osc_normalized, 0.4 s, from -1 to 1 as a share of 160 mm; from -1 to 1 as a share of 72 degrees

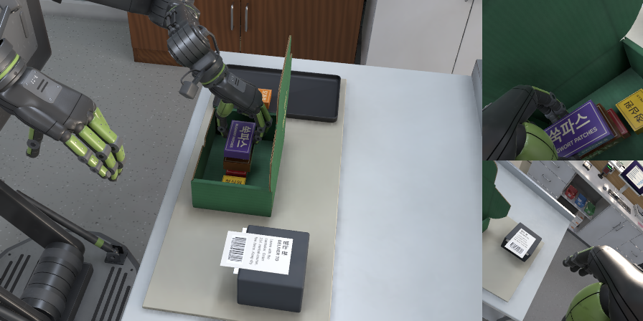R 370 -364 363, 0 0 -100, 100 0 0, 96, tips 15 -12 123, 21 106 124, 4 106 125, -13 107 122, -28 104 102. L 532 30 81, 0 0 -100, -100 -2 0, 47, tips 15 -14 124, 24 -76 125, 6 -77 125, -10 -43 56, -22 -41 51. Base. Camera 676 -918 925, -11 71 -69, 99 16 1

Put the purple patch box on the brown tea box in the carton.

[0.000, 0.000, 0.000, 0.000, 0.000, 0.000, -1.00, 0.000, 0.000, 0.000, 0.000, 0.000, 0.000, 0.000, 0.000, 0.000, 0.000, 0.000, 0.000, 0.000, 0.000, 0.000, 0.000, -0.001, -0.038, 0.000, 0.001, 0.005, 0.31, -0.010, 0.050, 0.007, 0.005, -0.021, 0.001, 0.002, -0.019, 0.006, 0.000, 0.000, 0.000, 0.000, 0.000, 0.000, 0.000, 0.000, 0.000]
